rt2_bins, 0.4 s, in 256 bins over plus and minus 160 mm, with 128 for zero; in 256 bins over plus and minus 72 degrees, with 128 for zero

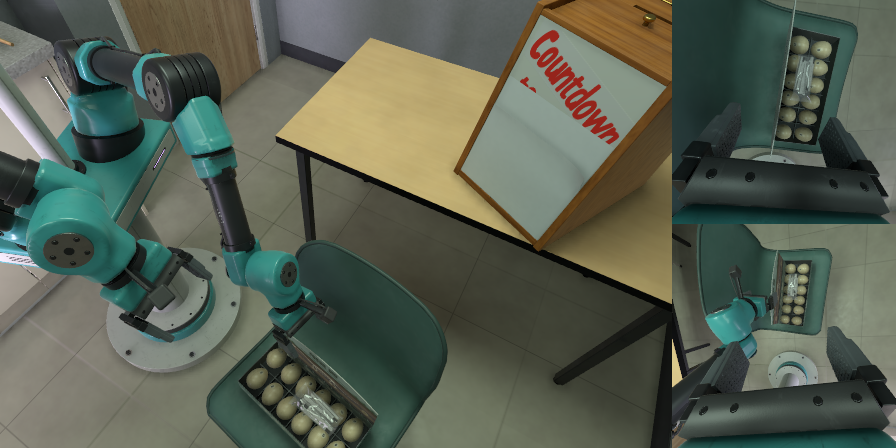R 498 -388 1044, 47 -1 -89, -27 -95 -13, 94. L 655 -294 733, 35 -27 -90, -52 -85 5, 94. Camera 775 -620 1629, -9 57 -81, 99 15 0

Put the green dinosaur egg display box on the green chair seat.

1 128 128 128 128 128 128 0 128 128 128 128 128 128 0
